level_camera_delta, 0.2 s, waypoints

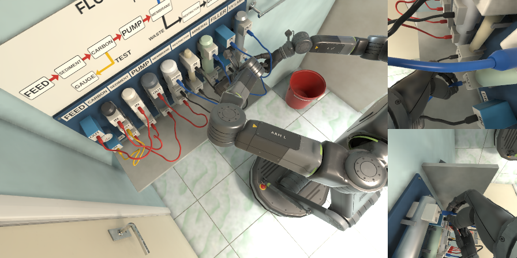R 176 832 661, -100 -5 1, -5 98 -21, 6, tips 15 36 124, 25 57 126, 7 57 126, -10 43 55, -22 42 51. L 26 828 548, -14 77 63, 72 -36 60, 6, tips 15 -35 124, 23 -58 126, 5 -55 126, -10 -43 56, -22 -42 51. Base. Camera 972, -10 92 37, 99 11 0

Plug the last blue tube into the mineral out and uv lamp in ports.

R499499502500500500494t503522492i497488496m499490495r500500500l500500500 L498500502500500500494t502478491i498512495m500512494r500500500l501501501 B500500500
